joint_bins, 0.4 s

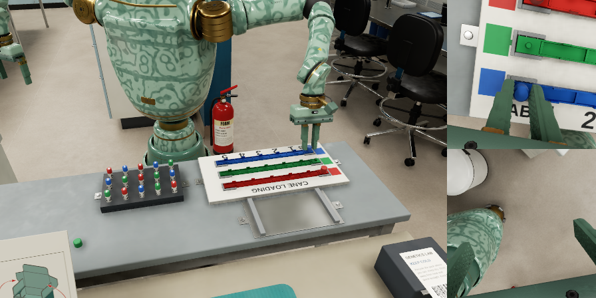R joints 14 124 -26 130 -91 64 -172, 319 -431 966, 0 0 -100, 0 -100 0, 110. L joints 84 127 -100 120 98 -65 -134, 215 596 888, 19 12 -97, 53 -85 0, 18. Torso joints 290. Base. Camera 1077 692 1457, -75 -32 -57, -39 92 0

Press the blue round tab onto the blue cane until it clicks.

128 128 128 128 128 128 128 255 127 128 132 128 131 125 128 59 128 128 128 128
